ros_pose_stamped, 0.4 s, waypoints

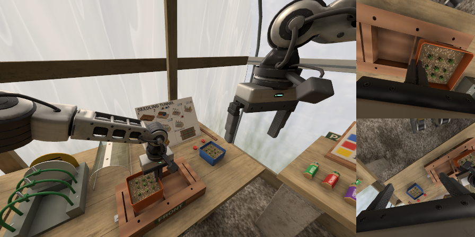R 331 -231 382, 0 0 -100, 0 100 0, 110. L 432 14 129, -1 5 -100, -35 94 5, 3. Base. Head -10 29. Camera 130 -15 557, 86 -14 -49, -17 -99 0
right_pose: {position: {x: 0.3307, y: -0.2311, z: 0.3822}, orientation: {x: 0.000, y: 1.000, z: 0.000, w: 0.000}}
right_gripper: {position: 0.1100}
left_pose: {position: {x: 0.4316, y: 0.0141, z: 0.1290}, orientation: {x: 0.178, y: -0.984, z: -0.026, w: 0.002}}
left_gripper: {position: 0.0026}
base: {forward: 0.0000, left: 0.0000, turn_left: 0.000}
head: {pan: -0.167, tilt: 0.510}

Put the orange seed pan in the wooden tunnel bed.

right_pose: {position: {x: 0.3304, y: -0.2311, z: 0.3822}, orientation: {x: 0.000, y: 1.000, z: 0.000, w: 0.000}}
left_pose: {position: {x: 0.4350, y: 0.0145, z: 0.1259}, orientation: {x: 0.178, y: -0.984, z: -0.029, w: 0.003}}
left_gripper: {position: 0.0000}
base: {forward: -0.0001, left: 0.0000, turn_left: 0.000}
